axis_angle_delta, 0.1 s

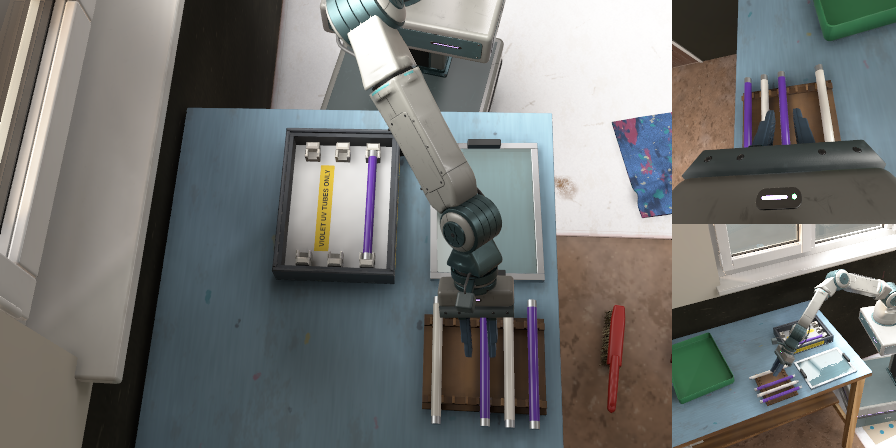R 775 330 88, 59 25 -77, 22 -96 -15, 26. Camera 1110 309 1381, -34 -18 -92, -28 95 -9

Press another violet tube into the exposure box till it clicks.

position: 0.2 0.4 -1.5; rotation: 0.90 -0.45 -0.03 0.4
